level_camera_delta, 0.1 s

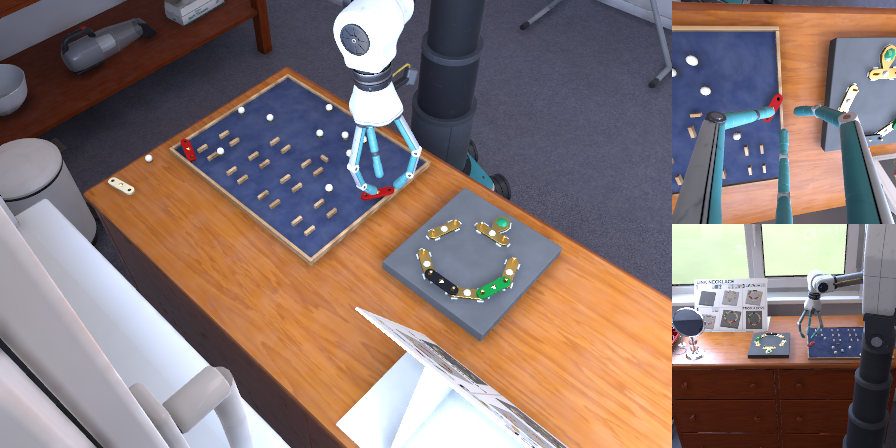R 61 776 725, 10 99 -9, 23 -11 -97, 35, tips 0 -24 200, 21 12 200, -21 12 199. Base. Camera 837, -2 78 63, 100 3 0

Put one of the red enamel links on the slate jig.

R490520511499502500499t500500500i500500500m500500500 B500500500
